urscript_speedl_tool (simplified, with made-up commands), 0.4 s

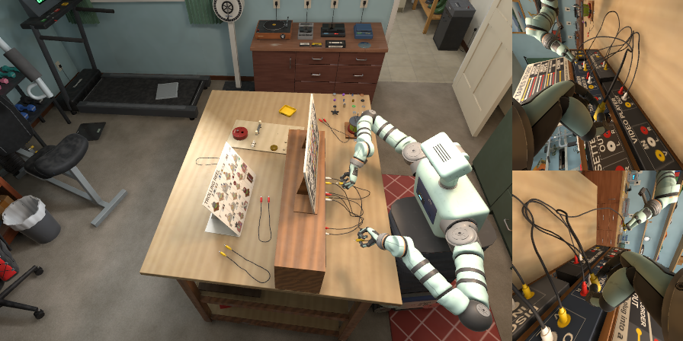R 342 1202 922, -68 74 2, 4 6 -100, 3, tips 15 27 91, 15 47 92, 6 38 53. L 361 1207 622, -67 74 1, 4 5 -100, 3, tips 15 -28 90, 16 -48 91, 5 -38 53. Base. Camera 1413, -5 76 65, 100 6 0

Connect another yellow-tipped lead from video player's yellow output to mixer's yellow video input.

right: speedl(in_tool([-0.001, 0.111, -0.003, 0.51, 0.31, -0.14]), a=5)
right: rq_move(255)
right: set_thumb([0.000, 0.007, -0.005])
right: set_index([0.001, -0.006, -0.007])
right: set_middle([0.000, 0.000, 0.000])
left: speedl(in_tool([0.043, -0.039, 0.071, 0.47, 0.34, -0.16]), a=5)
left: rq_move(255)
left: set_thumb([0.000, 0.000, 0.000])
left: set_index([0.000, 0.000, 0.000])
left: set_middle([0.000, 0.000, 0.000])
set_base([0.000, 0.000, 0.000])
